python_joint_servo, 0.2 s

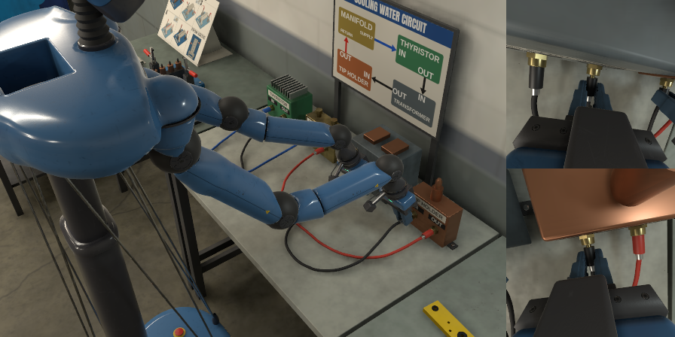R joints 11 34 67 -1 -82 -12, 685 -334 58, 31 -7 -95, 1 -100 8, 17. L joints -32 58 20 -1 -54 35, 682 -168 58, 35 -21 -91, 0 -97 22, 17. Torso joints 711. Base. Camera -260 -1134 1223, 38 68 -63, 84 -54 -6
right.servo_j([0.189, 0.587, 1.171, -0.010, -1.437, -0.210])
right.gripper.move(0.017)
left.servo_j([-0.567, 1.005, 0.355, -0.010, -0.948, 0.617])
left.gripper.move(0.017)
torso.move(0.711)
base.move(0.000, 0.000, 0.000)

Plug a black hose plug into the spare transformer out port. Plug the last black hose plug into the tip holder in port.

right.servo_j([0.184, 0.625, 1.096, -0.008, -1.381, -0.206])
right.gripper.move(0.000)
left.servo_j([-0.563, 1.071, 0.227, -0.012, -0.875, 0.617])
left.gripper.move(0.000)
torso.move(0.712)
